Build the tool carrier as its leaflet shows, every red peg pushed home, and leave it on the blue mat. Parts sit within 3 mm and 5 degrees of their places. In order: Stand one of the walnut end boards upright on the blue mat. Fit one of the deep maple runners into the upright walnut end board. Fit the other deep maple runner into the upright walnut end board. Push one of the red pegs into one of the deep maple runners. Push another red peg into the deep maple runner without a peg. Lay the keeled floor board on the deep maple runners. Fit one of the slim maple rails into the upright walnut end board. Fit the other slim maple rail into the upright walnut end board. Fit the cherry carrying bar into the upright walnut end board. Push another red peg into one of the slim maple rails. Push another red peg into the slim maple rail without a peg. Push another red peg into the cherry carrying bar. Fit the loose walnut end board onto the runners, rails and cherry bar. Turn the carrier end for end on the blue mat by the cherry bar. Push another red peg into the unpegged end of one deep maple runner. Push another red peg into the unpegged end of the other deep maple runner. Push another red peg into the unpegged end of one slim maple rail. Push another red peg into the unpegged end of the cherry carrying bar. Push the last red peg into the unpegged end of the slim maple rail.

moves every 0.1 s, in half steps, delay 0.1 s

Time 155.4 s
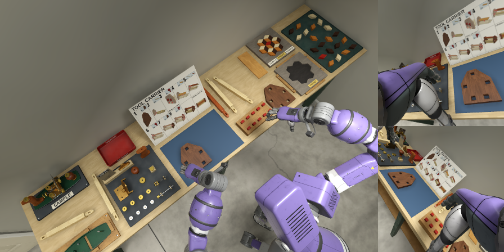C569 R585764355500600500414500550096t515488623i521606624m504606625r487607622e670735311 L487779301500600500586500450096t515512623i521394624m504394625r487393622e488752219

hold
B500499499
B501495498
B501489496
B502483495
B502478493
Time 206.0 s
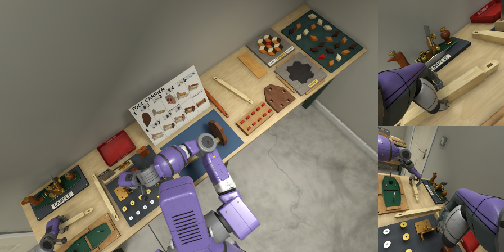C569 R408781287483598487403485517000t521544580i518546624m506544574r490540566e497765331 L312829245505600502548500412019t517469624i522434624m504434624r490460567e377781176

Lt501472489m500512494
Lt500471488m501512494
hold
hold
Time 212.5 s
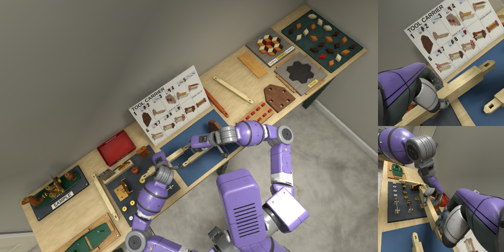C569 R487782332474596490404475510000t521544580i518546624m506544574r490540566e589777343 L448805323505600502550500413018t518467625i522434624m504435623r490460567e427777235

R579504602503494506500e570506480 L586544569e548514584
R579504600503494506500 L582546567500498500500e549512576
R574504595503496508500 L571546559
R557506573503498506500 L543548536
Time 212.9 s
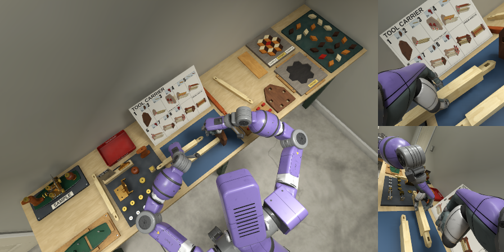C569 R504783354469595491405470506000t521544580i518546624m506544574r490540566e604779339 L466814338505600502550499414018t518467625i522434624m504435623r490460567e436781252

R542502555503498504500 L520546515
R520500527 L503528504
hold
hold
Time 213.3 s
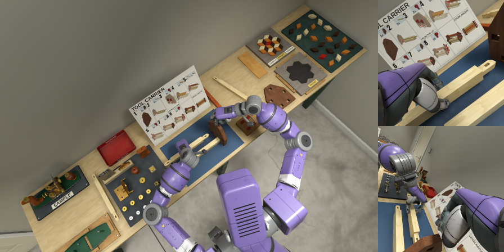C569 R513784366466594491406467504000t521544580i518546624m506544574r490540566e608780337 L472823343505600502551499414018t518467625i522434624m504435623r490460567e441785257

hold
L500498498
R502502500
R508514503
R517528508 L502500502500500498500
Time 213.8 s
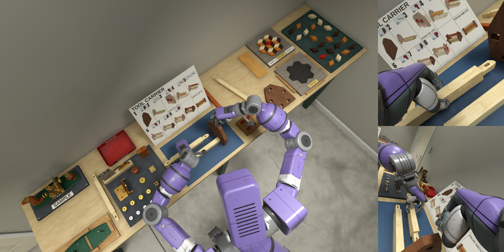C569 R513784366467594492406467504000t521544580i518546624m506544574r490540566e608780337 L472823343505600502551499414018t518467625i522434624m504435623r490460567e441785257

R517534508 L511506507499500496500
R515532506 L522514513499500492500
R508526503 L524520515
R504520501 L522522513501498496500
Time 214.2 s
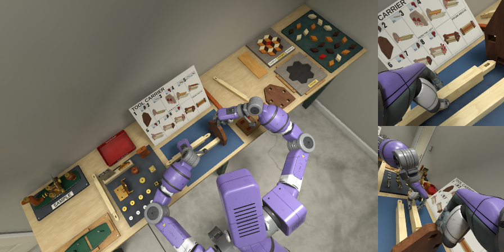C569 R516791367467594492406467504000t521544580i518546624m506544574r490540566e611782336 L475825344508600502551497414018t518467625i522434624m504435623r490460567e442786258

R500512500 L518520512
L516514512
R498512500i499502501 L514508512
L512502510
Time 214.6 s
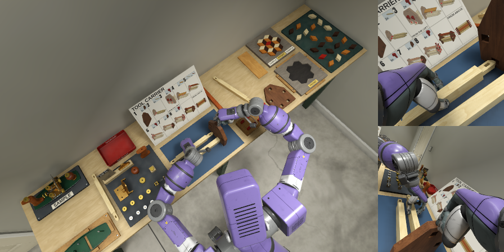C569 R516791367466594492406466504000t521544580i518547624m506544574r490540566e612782335 L479828347510600502551497414018t518467625i522434624m504435623r490460567e445789261

L507500507
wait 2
Ri500499500
hold
Ri499500500
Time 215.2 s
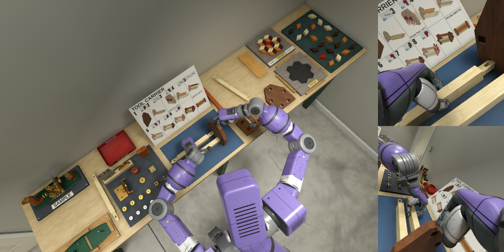C569 R516791367466594492406466504000t521544580i517548625m506544574r490540566e612782335 L480828348510600502551497414018t518467625i522434624m504435623r490460567e446789262

Ri500501500
Ri500501500
L498500502
Ri500501500
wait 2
L507500505
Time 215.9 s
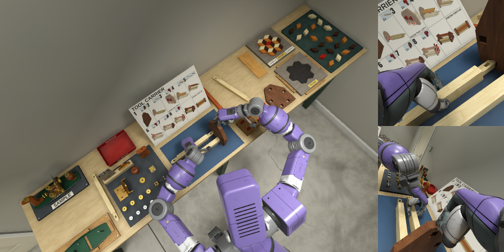C569 R516791367466594492406466504000t521544580i518546624m506544574r490540566e612782335 L480828348510600502551497414018t518467625i522434624m504435623r490460567e446789262

L514500510e510492511
L518500514
L520500515
L523500517
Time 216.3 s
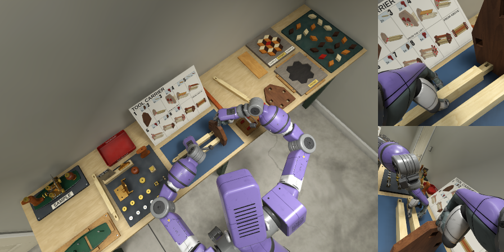C569 R516791367466594492406466504000t521544580i518546624m506544574r490540566e612782335 L482828349510600502552497414018t518467625i522434624m504435623r490460567e448788264

L523500519
L523500519
Ri499502501 L521500517
L514500510
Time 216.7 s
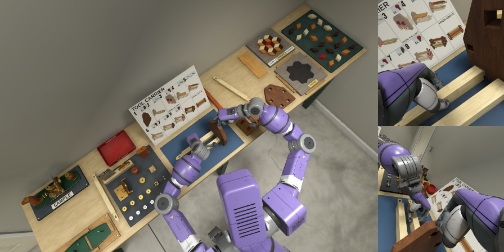C569 R516791367466594492406466504000t521544580i518546624m506544574r490540566e612782335 L488828353510600502551497414018t518467625i522434624m504435623r490460567e452788268

Ri499504501
Ri499504501
Ri499505501
Lt500478492i499510497m501509496
Lt500492498i500503499m500503499
Ri499506501 Lt500501500i500499500m500499500
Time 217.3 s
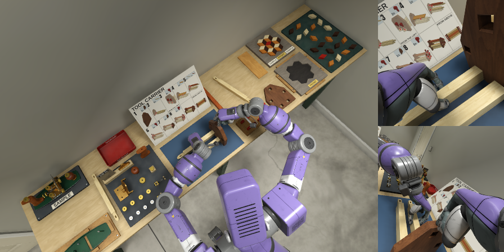C569 R516791367466594492406466504000t521544580i517547624m506544574r490540566e612782335 L489828354509600503551497414018t517467625i522434624m504435623r490460567e454788269

Lt500501500i500499500
Lt500502500i500499500m500499500
Lt500502500i500498500m500498500
Ri498506501 Li500498500
Ri498507501 Lt500502500
R498508502i498507502 Lt499505500i501499501m501499501
R498496502i498508502 Lt498505500m502499502
